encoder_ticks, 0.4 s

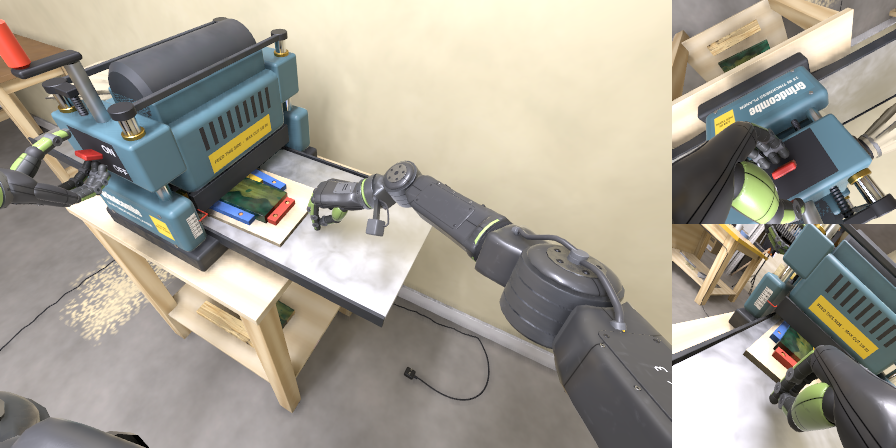R joints 72 -8 -89 33 132 -44 -74, 557 193 886, 3 34 -94, 5 94 34, 0, tips 16 53 118, 23 46 124, 6 47 124, -10 42 59, -22 40 53. L joints 42 116 -69 109 -2 4 -79, 430 582 1081, 99 2 14, -14 -1 99, 52, tips 15 -13 125, 21 -80 125, 4 -80 125, -12 -81 121, -28 -83 109. Torso joints 441. Base. Head 16 47. Camera 99 25 1410, 65 19 -73, 27 -96 0
2867,1954,1038,2427,3552,1546,1204,0,16,53,118,23,46,124,6,47,124,-10,42,59,-22,40,53,2527,3362,1260,3284,2021,2097,1150,52,15,-13,125,21,-80,125,4,-80,125,-12,-81,121,-28,-83,109,441,0,0,2048,2229,2584

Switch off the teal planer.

2838,1974,1145,2471,3406,1524,1263,0,17,64,111,20,38,119,5,41,119,-11,43,57,-22,42,52,2528,3362,1260,3285,2021,2096,1150,52,15,-14,125,21,-80,125,4,-80,125,-12,-81,121,-28,-83,109,442,0,0,2048,2228,2583
